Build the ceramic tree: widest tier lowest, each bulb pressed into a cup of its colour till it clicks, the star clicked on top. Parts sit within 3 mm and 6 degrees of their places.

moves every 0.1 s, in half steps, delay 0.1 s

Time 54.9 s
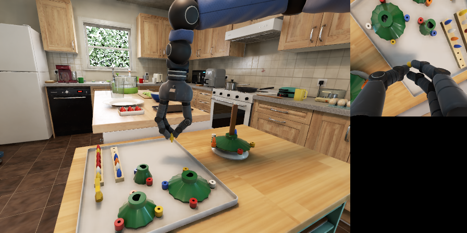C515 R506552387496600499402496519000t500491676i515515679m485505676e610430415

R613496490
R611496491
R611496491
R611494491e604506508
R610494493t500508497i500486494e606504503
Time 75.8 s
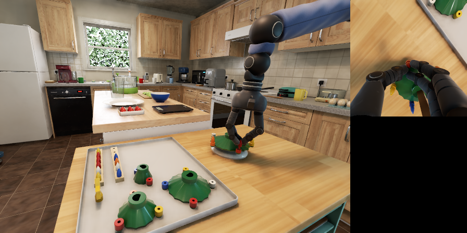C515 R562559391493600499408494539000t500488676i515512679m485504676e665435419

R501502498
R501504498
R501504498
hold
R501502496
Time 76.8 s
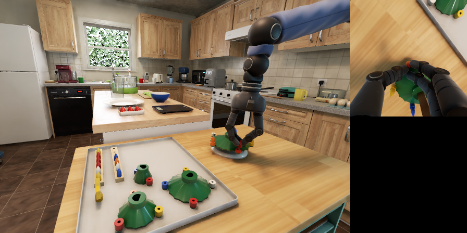C515 R562560391494600497408495539000t500488676i515512679m485504676e664436419

hold
R501498496
R501494496
R500492496
R500492496
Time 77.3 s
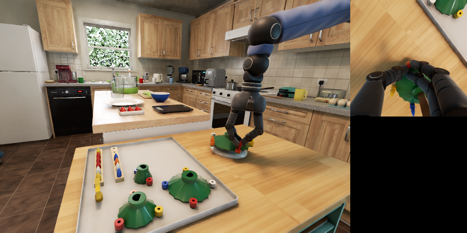C515 R562559391494600497408495539000t500488676i515512679m485504676e665436419

hold
R500496496
hold
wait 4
R499496497499500502500t500506498i500488495
hold
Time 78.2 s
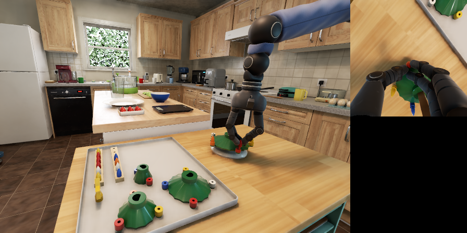C515 R562559391494600497408495539000t500488676i515512679m485504676e665436419

R501500498499500502500
R500504500
R500504500t500503499i500490496m500501501
R501504498t500501499i500492497m500503501
Rt500502499
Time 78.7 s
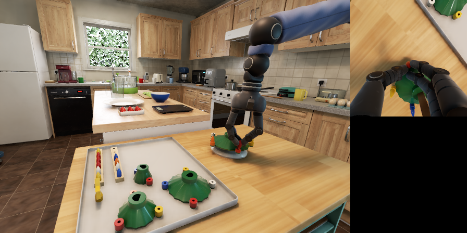C515 R562559391492600497408494539000t500487676i515512679m485504676e666437419

Rt500504499m500501500
Rt500505498i500491496
Rt500506498m500498499
Rt500507498i500490496
Rt500507497i500489496m500497499
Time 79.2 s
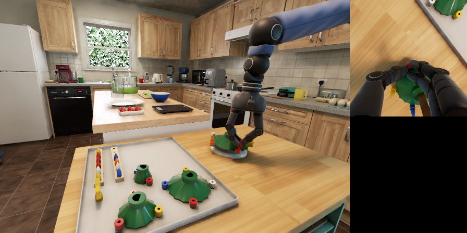C515 R562560391492600497408494539000t500487676i515512678m485506676e666437419

hold
hold
R500496496i500488495
R500494496
R500492496
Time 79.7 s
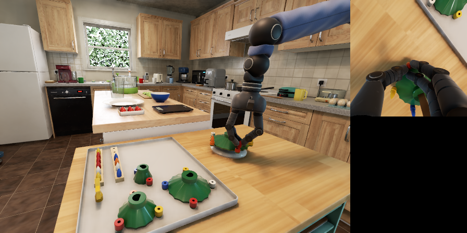C515 R562559391492600497408494539000t500488676i515512679m485503675e666437419

R500492496
R500492496
hold
hold
hold
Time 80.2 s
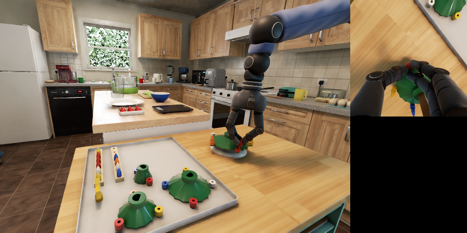C515 R562558391492600497408494539000t500488676i515512679m485503675e666437419

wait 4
R501498498499500497500
hold
R499498497499500497500
R501502498e500500500
R500504500e502502501
R501504498e504506501
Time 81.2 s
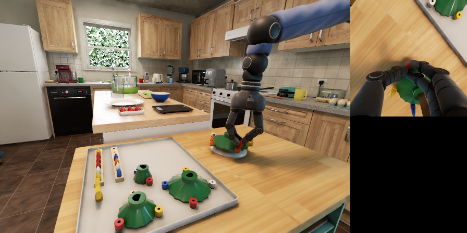C515 R562559391494600496408496539000t500488676i515512679m485503675e665436419

R501502498e504506501
Re506504500
R499498497
Rt500505498i500489495m500501500
Rt500502499i500491496m500503501
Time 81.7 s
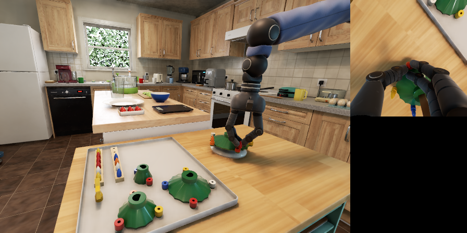C515 R562560391494600496408496539000t500487676i515512679m485503675e664436419

Rt500501500i500493497m500504501
hold
Rt500503499i500494498
hold
Rt500505498i500493498m500499500
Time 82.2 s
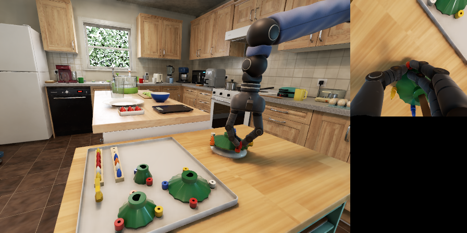C515 R562560391494600496408496539001t500485677i515511678m485507676e664436419

Rt500508497i500491496m500497499
Rt500509497i500490496m500496499
R501500498
R501504496i500489495
R500508496
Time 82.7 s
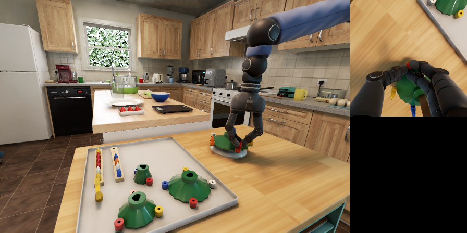C515 R562560391494600496408496539000t500487676i515511678m485504675e664436419

R500512496
R501514496
R501516496t500509496i500488495m500498499
R501520496t500511495i500486494m500497498
R501522496t500513494m500495498
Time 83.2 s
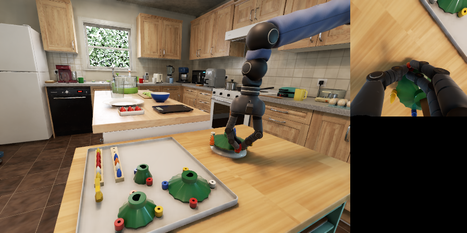C515 R562563391494600496408496539000t500488675i515512678m485503675e664438419

Rt500515493i500483494m500494497
Rt500512495i500486496m500495498
R501512498t500503499i500495499m500499500
R503504499t500498500i500499500m500502500
R501498498t500497501i500501500m500503501
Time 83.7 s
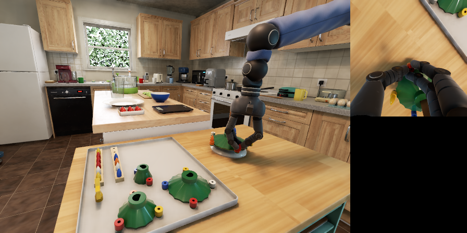C515 R562563391494600495408496539000t500489675i515514678m485502675e664439419

R501492498t500496500i500503500m500504500
R501490498t500496500i500504499m500505500
R499492497500500500500t500493501i500505500m500512502
Rm500512502
Ri500502500m500510502
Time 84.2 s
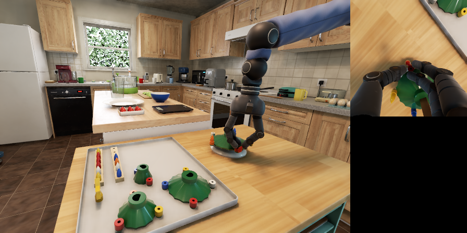C515 R562562391494600495408496539010t500482675i515519678m485511676e665438419

Rm500506502
R501498498
hold
hold
hold
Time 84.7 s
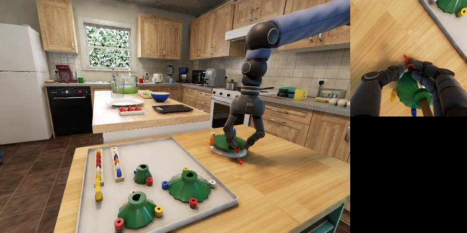C515 R562562391494600495408496539017t500479676i515520678m485519678e665438419

Ri500500501
hold
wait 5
R498494499503500499500
R496490505504500500500e496490499
R495488507506500500500
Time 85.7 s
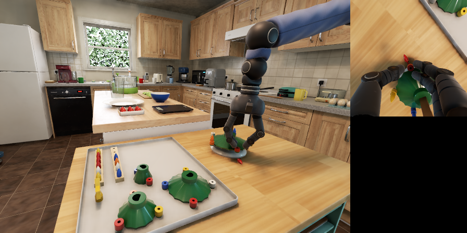C515 R562562392494600497408496539017t500479676i515520678m485519678e664437419

R496490505507500498500
R499494502
hold
hold
Rt500503501i500495500m500496500
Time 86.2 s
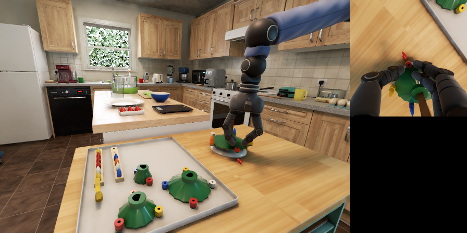C515 R561561394495600500408496539017t500479676i515520678m485519678e662435419

Rt500504501i500494500m500495500
Ri500494500m500495500
Rt500506500i500494500m500495500
Rt500506500i500494500m500495500
Rt500506500i500494500m500495500
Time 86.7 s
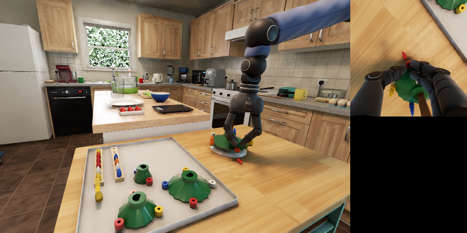C515 R561561393495600500408496539003t500486677i515512679m485512678e662435419

Rt500506500i500495500m500494500
Rt500503499i500497499m500497499
Rt500507497i500494497m500495498
Rt500507497i500494498m500494498
Rt500509496i500493497m500493497
Rt500503499i500497499m500498499
Rt500501500i500499500m500500501
Rm500500501
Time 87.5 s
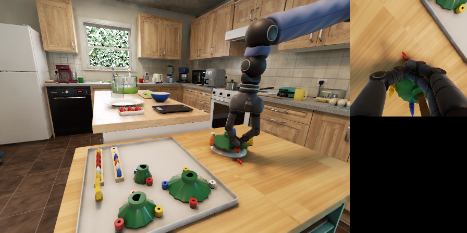C515 R561561393495600500408496539000t500492677i515506678m485506678e662435419

Rt500501500i500499500
Rt500501500i500499500
Ri500500499
Rt500501500
hold
Ri500499500
hold
R497496497501500498500
R495496496500500494500i500499500
R493496495500500494500t500500499
R493498495500500494500
hold
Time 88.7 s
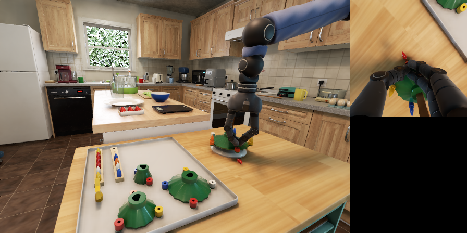C515 R560561393498600500408499539000t500492676i515507678m485506678e657434419

Rt500501499m500499499
Rt500502499i500499499
hold
Ri500499499m500499499
Rt500503500i500498500
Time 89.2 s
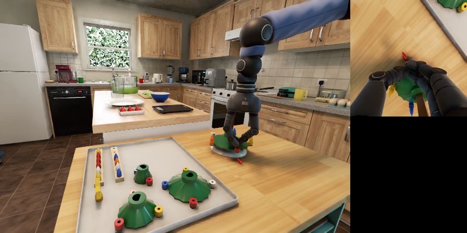C515 R560561393500600500408500539000t500492676i515506678m485506677e656434419

Rm500498500
hold
Rt500500499i500500499m500499500
Rt500499500i500500499m500501500
R499496497501500498500m500500499
R498496499501500496500t500502500i500499500m500499500
R498496499500500494500t500502499m500498499
hold
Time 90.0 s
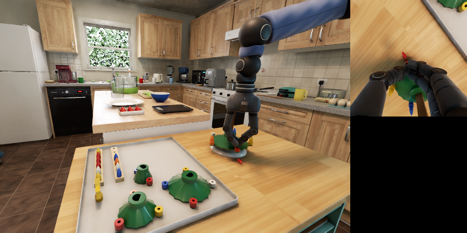C515 R560560394501600500408501539000t500493677i515507678m485507678e654433419

R499498497501500498500t500501500m500499500
Rt500501500m500499500
hold
Rt500500499m500499500
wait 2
Rt500502499m500499499
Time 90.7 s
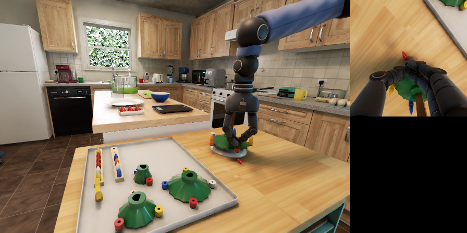C515 R560561394503600500408503539000t500492676i515506678m485506678e653433419

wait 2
R498498499
R498500499
R501504498
R501510496
R501514496
R501518496
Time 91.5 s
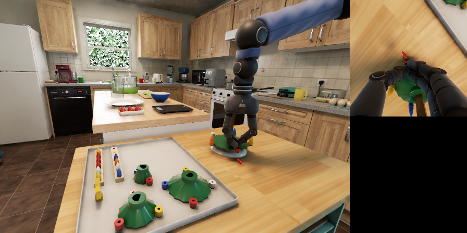C515 R560563394503600500408503539000t500492676i515506678m485506678e652434420

R501516496t500503499i500496499m500498499
R501518496t500510497i500490496m500492497
R501518498t500517493i500483493m500486494
Rt500520490i500480490m500483492
R498512499
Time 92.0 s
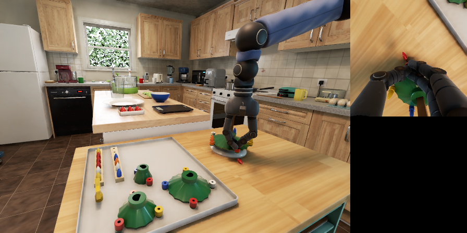C515 R560564393503600500408503539000t500496674i515506679m485505677e652435420

R500504500e501498498
R497494501i500481491e501496498
R497486501t500517491e505496498
R503486499
Rt500517491i500484492m500485493
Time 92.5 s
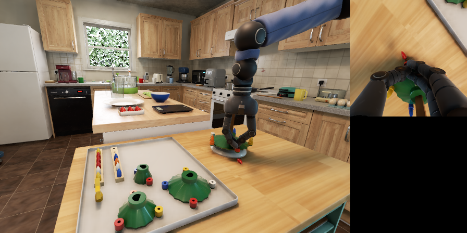C515 R560563394503600500408503539000t500496674i515504678m485504677e652433420

Rt500509495i500491495m500492496
Rt500494500i500505498m500505499
R501498498t500484502i500514500m500514501
Rt500484503i500514501m500514501
Rt500488502
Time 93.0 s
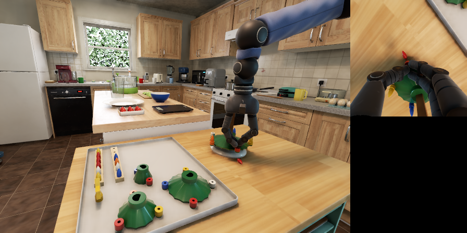C515 R560562394503600500408503539008t500484676i515514678m485515678e653433420

hold
Ri500502500
hold
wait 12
R499486497
R500476496
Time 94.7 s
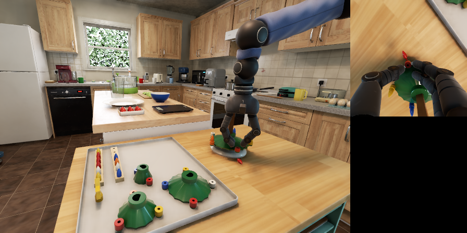C515 R560561394503600500408503539017t500479676i515519678m485519678e653433419

R501466487500492500500
R502464477500482500500
R503472469500474500500
R504486463499468502500
R505492459499464502500e499494497
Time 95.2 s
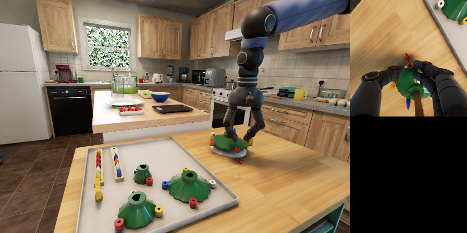C515 R561555388502600501402502522017t500479676i515519678m485519678e654430418

R505490459499464502500e497492497
R503488458499464502500e501494498
R503490458499464502500e503498499
R503492465497468501500e503498499
R503492469497474501500
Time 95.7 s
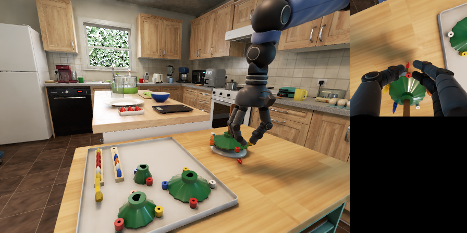C515 R562553378500600500401500489017t500479676i515519678m485519678e653427418

R502494477500482500500
R501496486500490500500
hold
R500498496500498500500
hold
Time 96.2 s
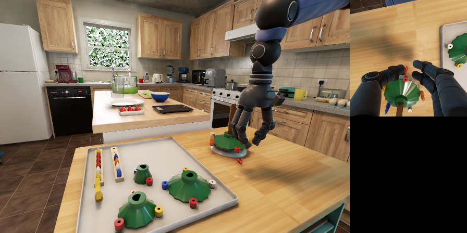C515 R563553375500600500402500480017t500479676i515519678m485519678e652426418

hold
Rt500499500i500501500m500501500
Rt500489504i500510503m500510503
Rt500471507i500533506m500533506
Rt500444504i500553504m500553504
Rt500445498i500554498m500554498
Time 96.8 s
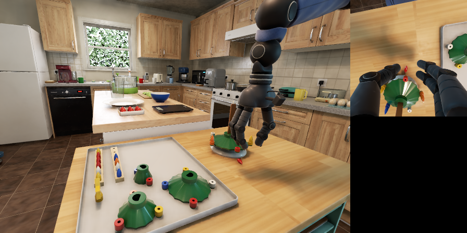C515 R563553375500600500402500479076t500450684i515549685m485549685e652426418

Rt500458493i500542494m500542494
Rt500478493
Ri500510497m500510497
Rt500496499
Rt500504500i500497499m500496499
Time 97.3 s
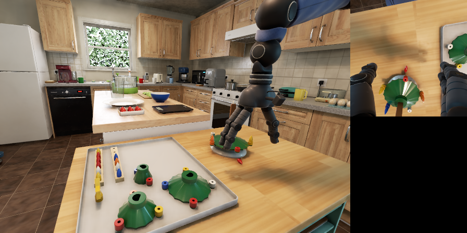C515 R563553375500600500402500479152t500407676i515590679m485590679e652426418

R501496498500496500500t500513500i500488499m500488499
R501496498500492500500t500512500
R499498497500484500500t500510499i500490499m500490499
R499498497500476500500t500508500i500489500m500488500
R499498497500470500500t500507500i500488500m500488500
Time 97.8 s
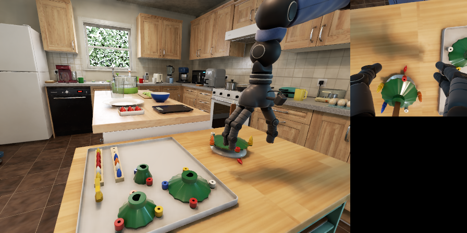C515 R563553375500600500405500468128t500423677i515574678m485574678e653427418

R501498498500466500500t500506500i500488500m500487500e507498498
R501498498500464500500t500506500i500488500m500488500
R499496497500464500500t500507500i500488500m500488500
R499496497500464500500t500508500i500488500m500488500
R501498498500462500500t500509500i500488500m500488500
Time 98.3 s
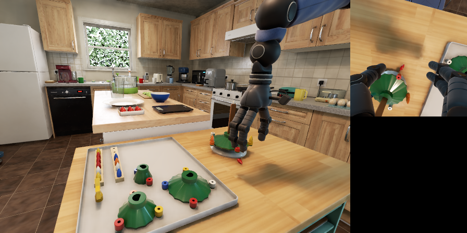C515 R562552375500600500421500439099t500434677i515556678m485555678e653426417

R501498498500462500500t500509500i500488496m500488495
R501496498500464500500t500509499i500488490m500488489e503500499
R499496497500464500500t500510499i500487483m500487483
R499498497502464501500t500510500i500488486m500489487
R501498498500464500500t500512494i500489492m500489493
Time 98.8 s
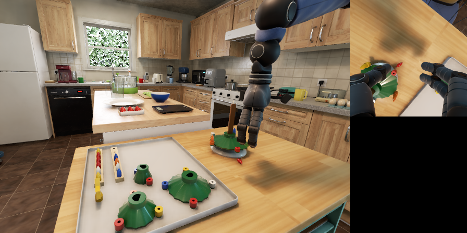C515 R562553376500600500447500415064t500448676i515535662m485534662e653426417

R501498498500464500500t500512489i500489498m500490498e503496497
R499498497500462500500t500512484i500489499m500489499
R499496497500462500500t500512488i500495500m500495500
R499496497500464500500t500509493i500495500m500495500
R501498498500464500500t500507498
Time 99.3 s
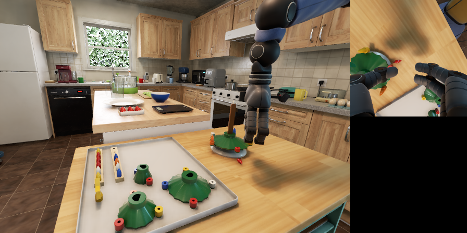C515 R563552376500600500479499402033t500468659i515523660m485523660e653425417

R501498498500464500500t500506500m500498500
R501496498502464501500t500505500
R499496497502462501500t500503500e501496498
R499498497500462500500t500505498i500496499m500496499
R499498497500464500500t500504500i500501500m500499500
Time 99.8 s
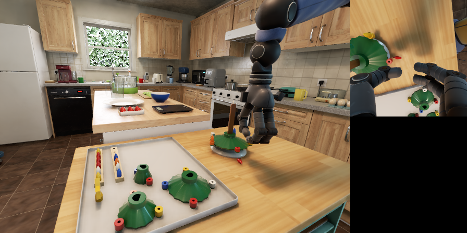C515 R563552376500600500515500401023t500475658i515520660m485520660e653424417

R500498500500464500500t500505499i500497499m500497499
R499500502500464500500t500502500i500502500m500502500
R499502504500464500500e503502499
R499504504500464500500t500500501
R500504506498464499500
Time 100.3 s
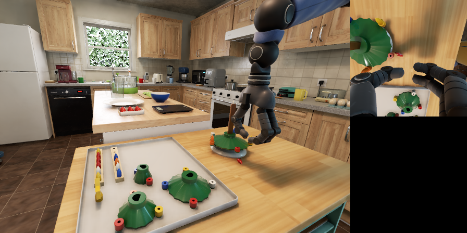C515 R562553377500600500547500412019t500479658i515520660m485520660e653424417

R501508509499462497500
R500510511499462497500
R498510512500464500500e502504501
R498510510500464500500
R500510511500464500500
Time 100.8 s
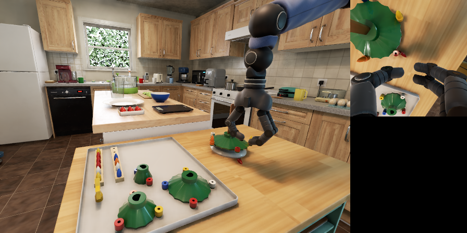C515 R562557381501600499575498433020t500478659i515521660m485521660e652425417

R500512511499464497500
R498516510499466497500
R497518507500470500500
R500522504500480500500e501532509
R501524503500488500500e506546513
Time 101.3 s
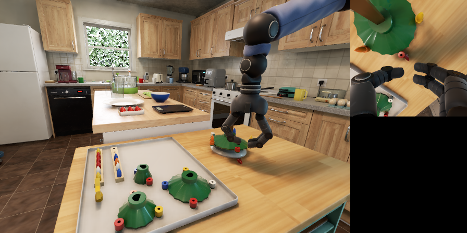C515 R562562384503600498590497457020t500478659i515521660m485521660e650429419

R500526500500494500500e500544511
R499524497
R500518496
R500510496
hold
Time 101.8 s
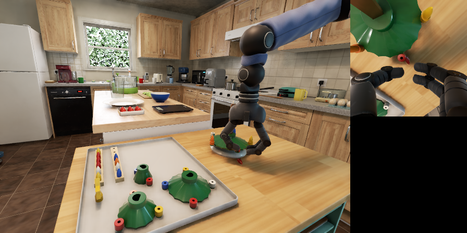C515 R562568384503600498591496460020t500478659i515521660m485521660e650436420

R501500498
hold
hold
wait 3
R499506497
R498518499
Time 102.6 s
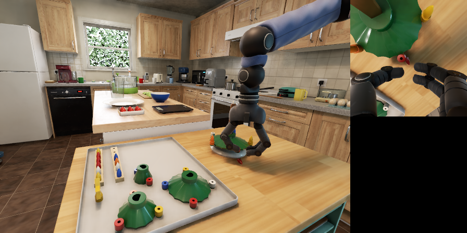C515 R562569384503600498591497460020t500478659i515521660m485521660e649436421

R500526500
R500528500
R501528498
R501524498
R501522498
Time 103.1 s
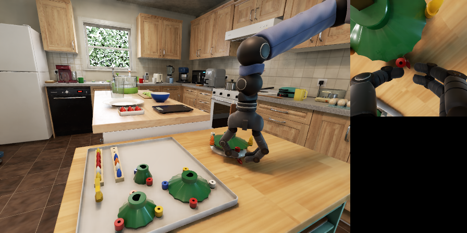C515 R562576385503600498591496460020t500478659i515521660m485521660e647441422

R499522497e502530505
R499516497502498501500e509534505
R501510496e513532505
R500502496500500500500e509520504
Rt500499500
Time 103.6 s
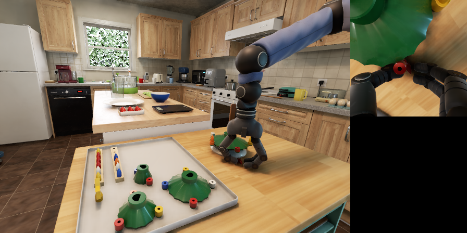C515 R562581385503600499592497460019t500479658i515521660m485521660e648447423

hold
hold
Rt500504501i500495500m500495500
R501498498
Ri500495500
R501498496t500503500i500495500m500495500
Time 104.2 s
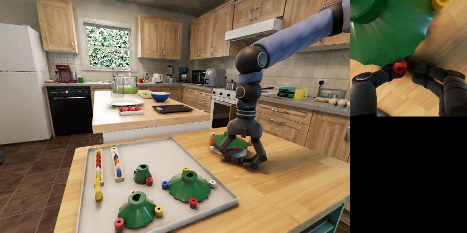C515 R562581385503600499592497460012t500482658i515517660m485517660e648448423

Ri500495500m500495500
Rt500503500i500495500m500495500
Rt500503501i500499500m500495500
Rt500498501i500501500m500495500
Rt500499500i500499499m500501500
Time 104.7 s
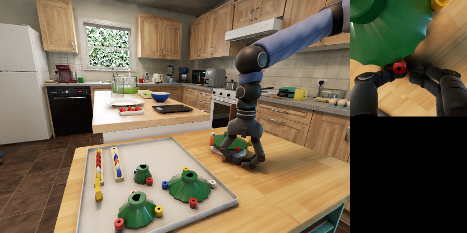C515 R562581385503600499592497460004t500485658i515513661m485510660e648447423

Rt500501499i500496498m500500499
Rt500503499
Rm500499499
Ri500497499
Rm500499500
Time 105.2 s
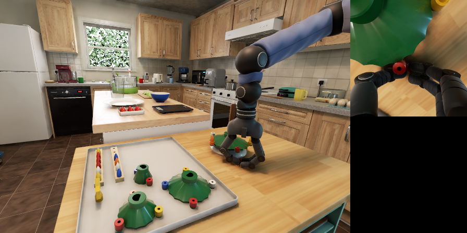C515 R562581385503600498592497460003t500485658i515512660m485509659e648448423

hold
hold
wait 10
R499492497
R500484496
R501482487
